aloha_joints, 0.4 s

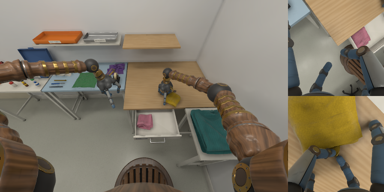R joints 28 68 -99 60 72 -74 -45, 800 -213 795, -1 -6 -100, 13 99 -6, 10, tips 0 -14 175, 122 0 174, 0 15 175, -122 0 174. L joints 55 94 -111 106 -84 56 -31, 662 244 990, 5 -26 -97, 20 -94 26, 44, tips 0 32 179, 146 0 158, 0 -32 179, -146 0 157. Torso joints 421. Base. Head 0 52. Camera 113 2 1658, 61 0 -79, 0 -100 0
[0.968, 1.638, -1.930, 1.858, -1.462, 0.976, -0.550, 0.22, 0.000, 0.032, 0.179, 0.146, 0.000, 0.158, 0.000, -0.032, 0.179, -0.146, 0.000, 0.157, 0.487, 1.183, -1.734, 1.054, 1.251, -1.284, -0.786, 0.05, 0.000, -0.014, 0.175, 0.122, 0.000, 0.174, 0.000, 0.015, 0.175, -0.122, 0.000, 0.174, 0.421, 0.000, 0.000, 0.000, -0.001, 0.909]

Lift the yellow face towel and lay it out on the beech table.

[0.967, 1.638, -1.930, 1.856, -1.461, 0.976, -0.550, 0.22, 0.000, 0.032, 0.179, 0.147, 0.000, 0.157, 0.000, -0.032, 0.179, -0.145, 0.000, 0.158, 0.486, 1.181, -1.734, 1.049, 1.251, -1.282, -0.789, 0.11, 0.000, -0.020, 0.178, 0.146, 0.000, 0.158, 0.000, 0.021, 0.178, -0.146, 0.000, 0.157, 0.420, 0.000, 0.000, 0.000, 0.000, 0.909]
